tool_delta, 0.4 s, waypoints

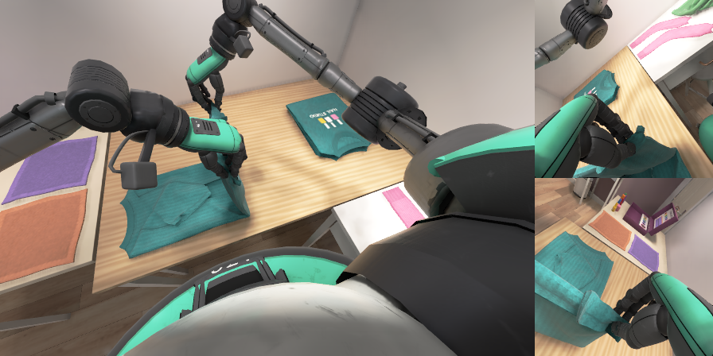R -148 316 418, -2 100 -2, -96 -2 -27, 4, tips 15 33 125, 23 52 126, 4 51 127, -12 48 122, -27 49 110. L -72 314 208, 2 100 2, -93 3 -38, 3, tips 15 -34 125, 20 -52 126, 5 -51 126, -13 -48 122, -28 -49 109. Base. Head -20 56. Camera 573, 1 85 52, 100 -2 0

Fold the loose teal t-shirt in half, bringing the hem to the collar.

R501506498500500500496t502525491i497487494m500491496r500500500l500501500 L500506498499500500497t502474490i499515494m500508496r500501500l500499500 B500500500
